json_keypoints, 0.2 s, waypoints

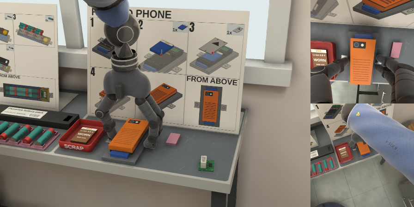R 778 -151 28, 0 1 -100, 63 -78 0, 76, tips 0 -50 176, 15 49 178, -15 49 178. Camera 402 -872 533, 47 75 -46, 83 -55 -4
{"arm": {"points": [778.2, -151.2, 148.2, 748.3, -113.0, 28.4, 808.4, -188.0, 28.0], "thumb": [0.0, -49.8, 176.3], "index": [15.2, 48.9, 178.3], "middle": [-15.2, 48.6, 178.1]}}

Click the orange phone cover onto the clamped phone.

{"arm": {"points": [778.1, -151.1, 154.5, 748.0, -112.7, 34.6, 808.5, -188.1, 34.3], "thumb": [0.0, -50.7, 176.6], "index": [15.2, 48.5, 178.4], "middle": [-15.2, 48.5, 178.2]}}
